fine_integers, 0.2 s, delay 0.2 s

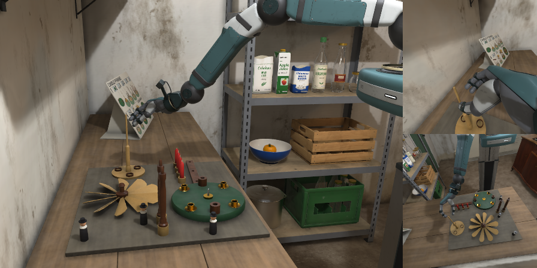R 766 -355 200, 76 20 -62, 25 -97 0, 33, tips 15 23 124, 24 71 125, 6 71 125. Camera 608 848 521, -6 -96 -29, -100 5 2
76631,-35451,19979,-27082,-3404,-13150,3319,1518,2283,12402,2393,7083,12517,600,7121,12494

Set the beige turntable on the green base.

76617,-35445,16168,-27073,-3411,-13148,3347,1530,2249,12407,2390,7099,12489,598,7136,12497
